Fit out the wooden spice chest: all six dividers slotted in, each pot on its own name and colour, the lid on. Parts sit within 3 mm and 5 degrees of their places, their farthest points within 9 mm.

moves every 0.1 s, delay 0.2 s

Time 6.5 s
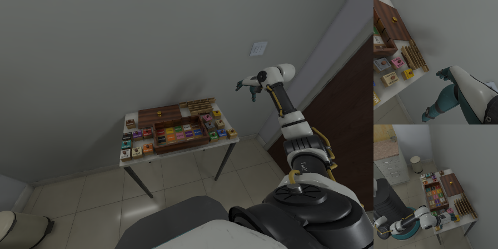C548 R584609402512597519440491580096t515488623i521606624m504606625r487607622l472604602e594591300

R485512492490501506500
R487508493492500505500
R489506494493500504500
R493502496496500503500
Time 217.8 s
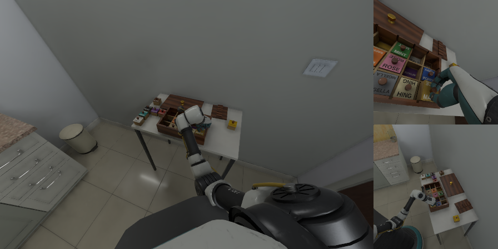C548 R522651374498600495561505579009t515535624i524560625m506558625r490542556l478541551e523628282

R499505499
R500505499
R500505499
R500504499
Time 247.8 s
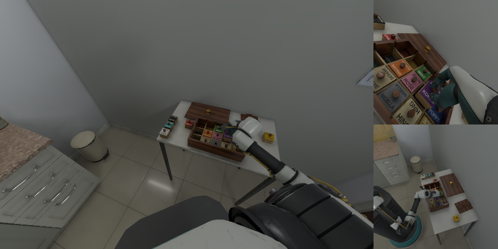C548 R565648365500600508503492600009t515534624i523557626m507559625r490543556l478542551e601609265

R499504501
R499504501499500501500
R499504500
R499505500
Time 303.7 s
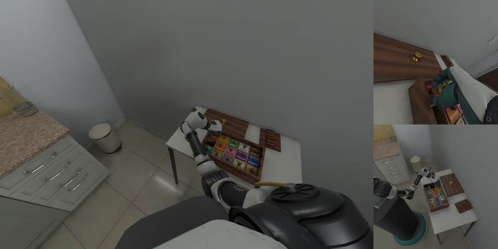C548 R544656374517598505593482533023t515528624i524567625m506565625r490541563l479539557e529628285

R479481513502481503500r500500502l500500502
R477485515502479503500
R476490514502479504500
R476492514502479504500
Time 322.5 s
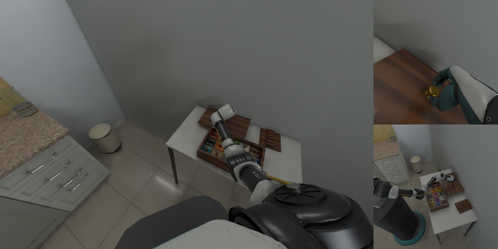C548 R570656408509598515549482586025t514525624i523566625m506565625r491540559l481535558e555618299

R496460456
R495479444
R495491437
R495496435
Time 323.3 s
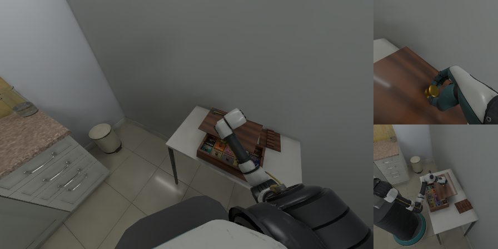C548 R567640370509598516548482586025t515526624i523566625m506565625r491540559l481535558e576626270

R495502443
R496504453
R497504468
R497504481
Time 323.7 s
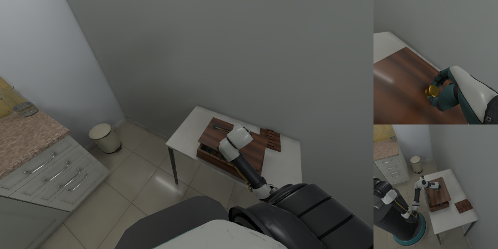C548 R566641348509598516548482586025t515526624i523566625m506565625r491540559l481535558e585625252

R497503492
R498503497
hold
hold
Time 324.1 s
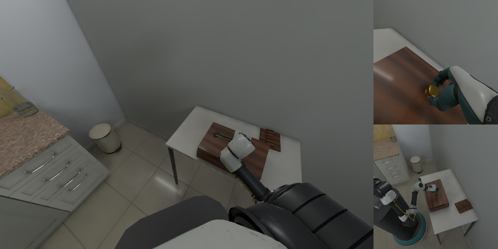C548 R565644343509598515549482586025t515526624i523566625m506565625r491540559l481535558e585625247

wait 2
R498497500
R497497501
R497498501
R497498501
hold
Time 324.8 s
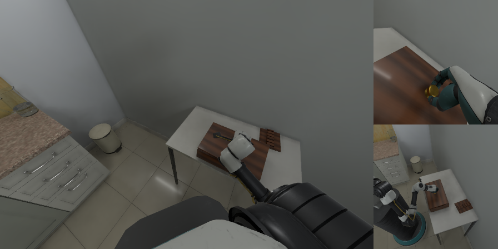C548 R565644343509598515549482586025t515526624i523566625m506565625r491540559l481535558e584625247

hold
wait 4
R498498500498499501500
R499499501497499502500
R499499502496498503500
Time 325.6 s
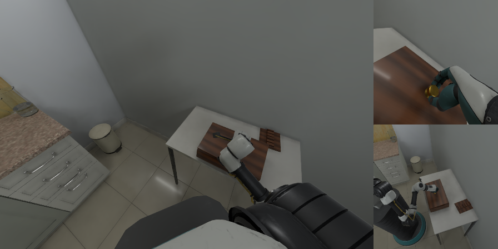C548 R565644343509598515549483586025t515526624i523566625m506565625r491540559l481535558e585625247

R500499502495498504500
R499499501495498503500
R499499501496499503500
R498499500
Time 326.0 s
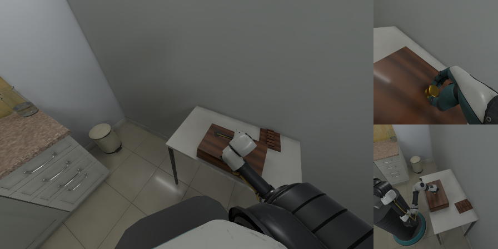C548 R565645344504599509547490588025t515526624i523566625m506565625r491540559l481535558e593619251

R498500500
R498501500
R498502500
R498502500
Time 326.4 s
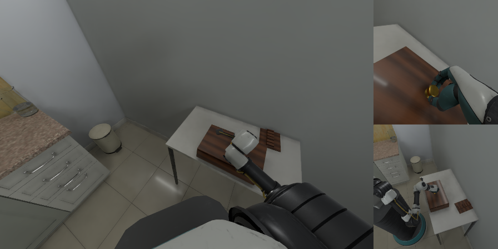C548 R565646344502600507547493588025t515526624i523566625m506565625r491540559l481535558e594618251

R498503500
R498503500
R498503500
R499503500
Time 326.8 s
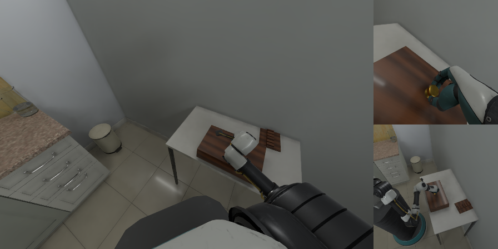C548 R565648344502600507546493588025t515526624i523566625m506565625r491540559l481535558e592619250

R499503500
hold
hold
R499501500t501512497i499494499m500494498l500500501
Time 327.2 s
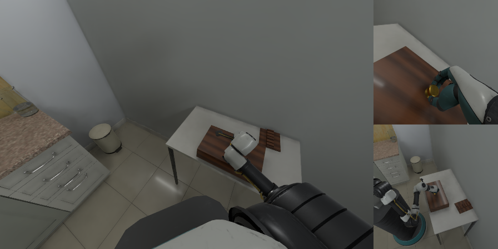C548 R565648344502600507546493588025t515526624i523566625m506565625r491540559l481535558e593619251

R499499500t500501500i500500501m500499500l500501500
R499498500t500498500i500502500m500502500l501500500
Rt500496500i500504500m500504500l501500500
R498499500t500495500i500507500m500508500r500500502l500501500
Rt500495500r500500503l499502501
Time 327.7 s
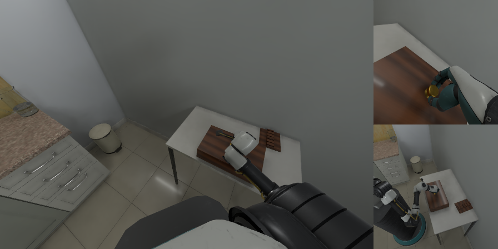C548 R565647344502600507547493588030t515523624i523569625m506567625r490540559l480535558e593619251

Rt500498500i500503500r500500504l499502501
Rr500501503l500502501
R498496500r499501503
R498492500r500500502l500501500
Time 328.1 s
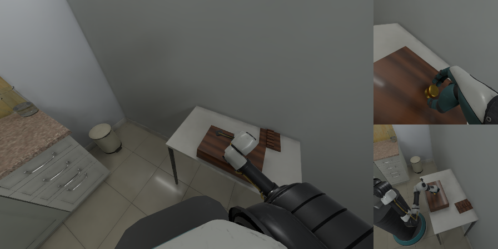C548 R565647344502600507546493588040t515519624i523574625m506574625r491540563l479538559e593619251

R498484500r500500502l500501500
R499477501
R499474501
R498474501
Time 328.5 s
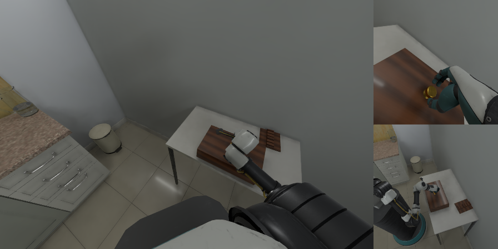C548 R565642344502600507547493588039t515519624i523574625m506574625r490540565l479539559e597615254

R498475500
R497480500e537443525
R496488500e524457519
R496495501499500500500
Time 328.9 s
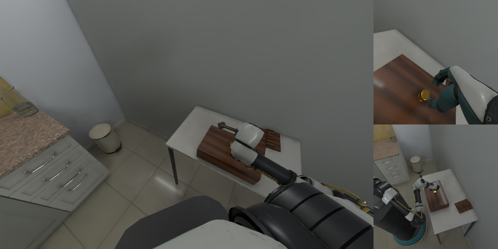C548 R566633344502600507546493588039t515519624i523574625m506574625r490540566l479539559e611597262

R496498501
hold
hold
hold
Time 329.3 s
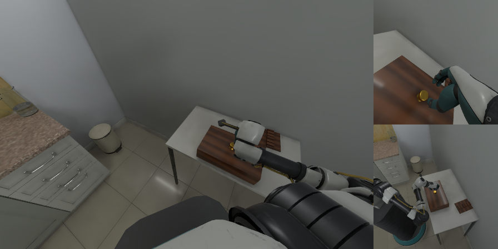C548 R565632344502600506546494588039t515519624i523574625m506574625r490540566l479539559e613592265

hold
hold
hold
hold
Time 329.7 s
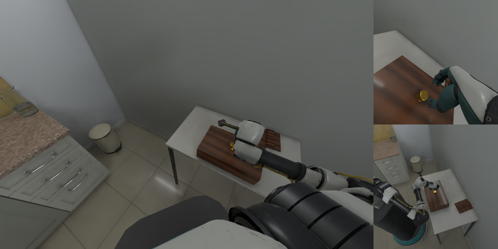C548 R565632344502600506546494588039t515519624i523574625m506574625r490540566l479539559e613593265

hold
hold
hold
hold
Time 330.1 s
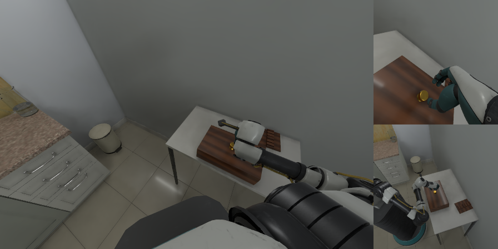C548 R565632344502600506546494588039t515519624i523574625m506574625r490540566l479539559e613593265

done
